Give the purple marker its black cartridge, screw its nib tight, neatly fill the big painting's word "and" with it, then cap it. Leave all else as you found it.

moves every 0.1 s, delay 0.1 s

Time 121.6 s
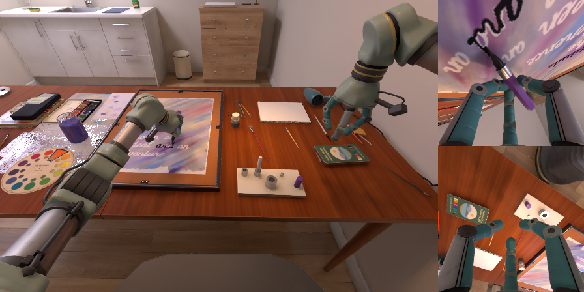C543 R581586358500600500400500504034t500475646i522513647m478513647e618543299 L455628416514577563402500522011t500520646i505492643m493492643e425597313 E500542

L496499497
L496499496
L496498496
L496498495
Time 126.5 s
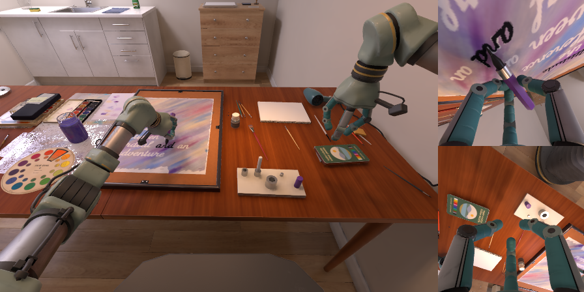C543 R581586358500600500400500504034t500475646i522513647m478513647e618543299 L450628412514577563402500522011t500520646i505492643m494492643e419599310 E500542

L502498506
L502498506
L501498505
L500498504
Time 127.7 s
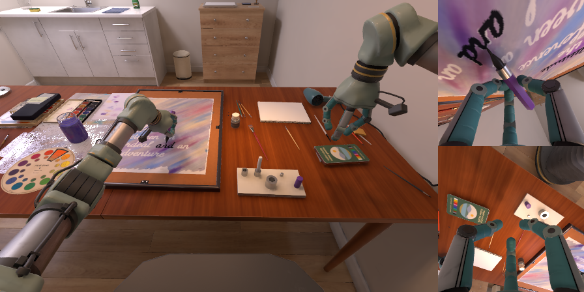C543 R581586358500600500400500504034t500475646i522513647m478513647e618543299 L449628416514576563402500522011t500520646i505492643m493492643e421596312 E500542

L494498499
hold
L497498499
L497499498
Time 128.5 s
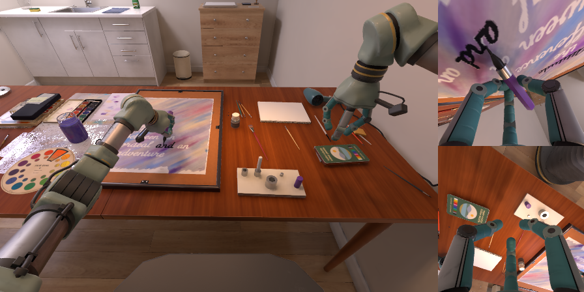C543 R581586358500600500400500504034t500475646i522513647m478513647e618543299 L447628415514577563402500522011t500520646i505492643m494492643e420597312 E500542

L498498493
L496499493
L496499494
L495498495
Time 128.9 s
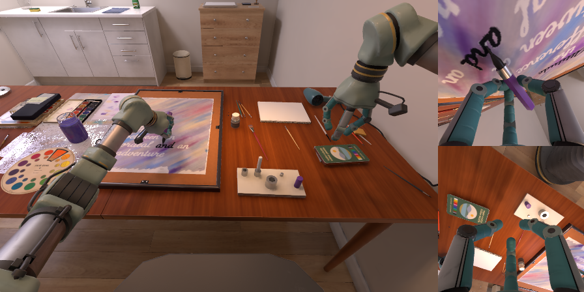C543 R581586358500600500400500504034t500475646i522513647m478513647e618543299 L446628414514576563402500522011t500520646i505492643m494492643e418598310 E500542

L496498495
L497496494
L498495494
L498494494
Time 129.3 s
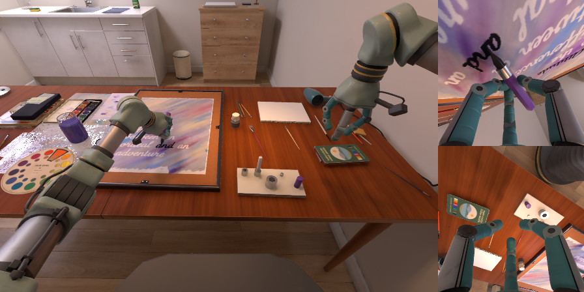C543 R581586358500600500400500504034t500475646i522513647m478513647e618543299 L445628412514577563402500522011t500520646i505492643m494492642e417598309 E500542

L498493496
L498492502
L497490509
L497490512
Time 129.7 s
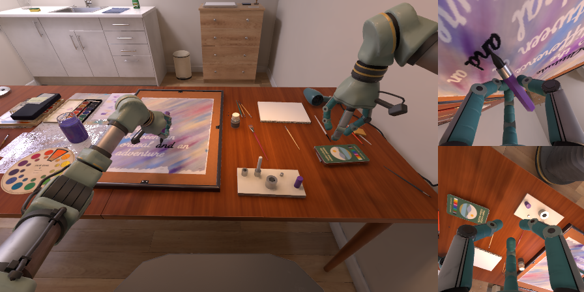C543 R581586358500600500400500504034t500475646i522513647m478513647e618543299 L445626412514576563402500522011t500520646i505492643m494492642e416598309 E500542

L498491511
L499494507
L499495504
L499497502
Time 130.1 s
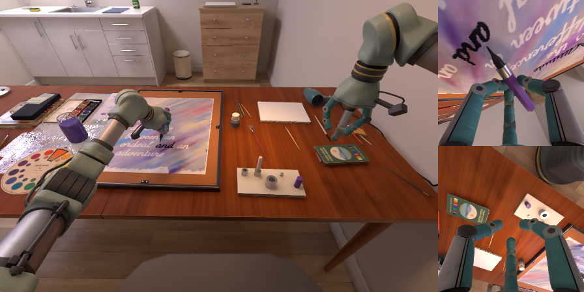C543 R581586358500600500400500504034t500475646i522513647m478513647e618543299 L444624416514577563402500522011t500520646i505492643m494492642e418595312 E500542

hold
hold
hold
L505487494502501501500
L512474490505503502500
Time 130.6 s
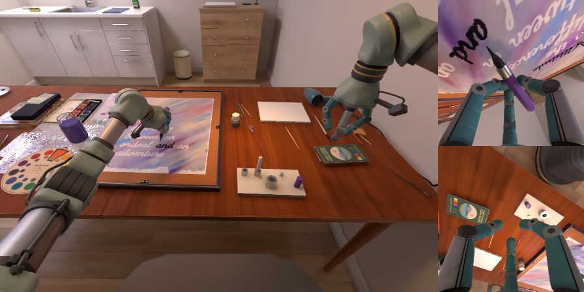C543 R581586358500600500400500504034t500475646i522513647m478513647e618543299 L444624416514576563402500522011t500520646i505492643m494492642e418594312 E500542

L523461482510508506500
L533454475515513510500
L543454469520519516500
L548457465524522522500e494515490
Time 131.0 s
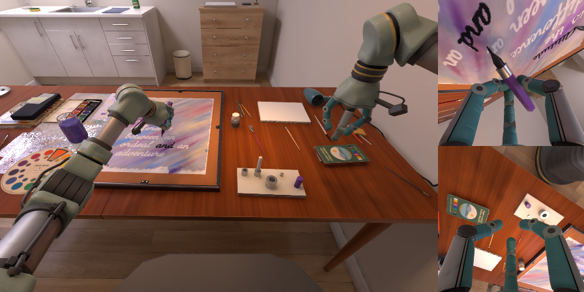C543 R581586358500600500400500504034t500475646i522513647m478513647e618543299 L450614413514572568404493528011t500520646i505492643m494492642e416595311 E500542

L553464463527525528500
L555469461529527532500
L557474460531527536500
L558478459532526540500
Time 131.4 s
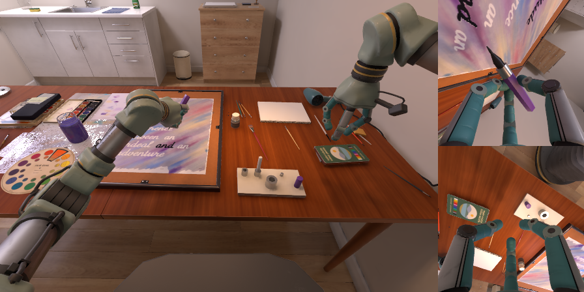C543 R581586358500600500400500504034t500475646i522513647m478513647e618543299 L466602403516555582420458544011t500520646i505492643m494492642e414600307 E500542

L559483459532525543500
L559487459532524545500
L558490460532523546500
L557492461532523547500
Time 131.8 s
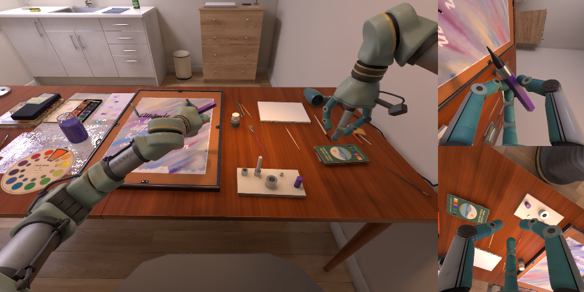C543 R581586358500600500400500504034t500475646i522513647m478513647e618543300 L484595391520534592463416539011t500520646i505492643m494492642e415602307 E500542

L555495462533523547500
R498500498 L554497463533523547500
R494508497 L552501464533524546500
R489518495 L551503464533525546500
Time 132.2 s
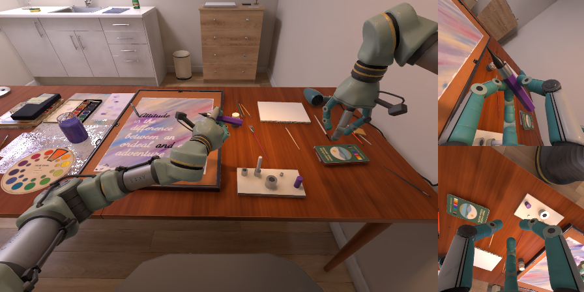C543 R581586358500600500400500504034t500475646i522513647m478513647e618543300 L503593379531514594518402508011t500520646i505492643m494492642e417600309 E500542

R484531493 L550506465534526545500
R479540491 L549509466535527544500
R476547489 L548512467535528542500
R475549489 L547516468535530541500
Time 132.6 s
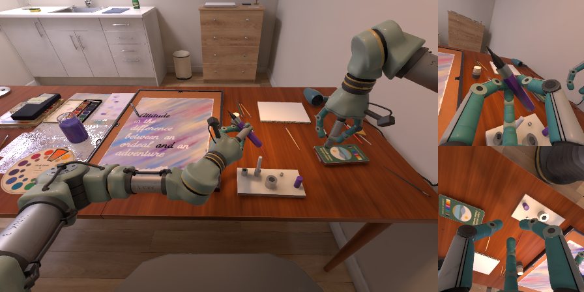C543 R577594357500600500400500504034t500475646i522513647m478513647e618548300 L520595368553502585559427465011t500520646i505492643m494492642e419591314 E500542

R475550489 L546521469536532538500
R476548489500500500500 L542527472536533534500
R479541490 L532530478529531525500
R483532492 L521530485521525517500
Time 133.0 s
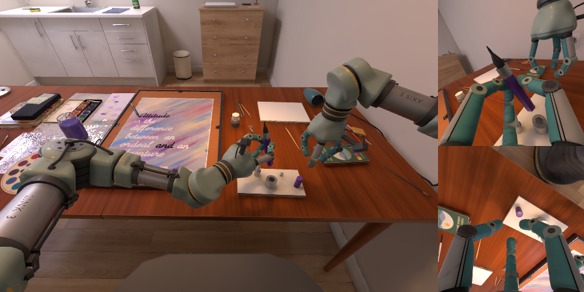C543 R570611354500600500400500504034t500475646i522513647m478513647e617558302 L536601358578501563561477424011t500520646i505492643m494492642e423578319 E500542

R488520495 L511524491512518509500
R492512496 L505516495506511505500
L501509497
R498502498
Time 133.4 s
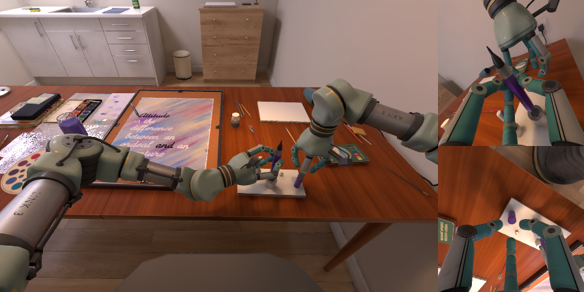C543 R566619352500600500400500504034t500475646i522513647m478513647e616564303 L542610354590503543543501410011t500520646i505492643m494492642e426578320 E500542

L500500498500501500500
R499499499
hold
L499498499
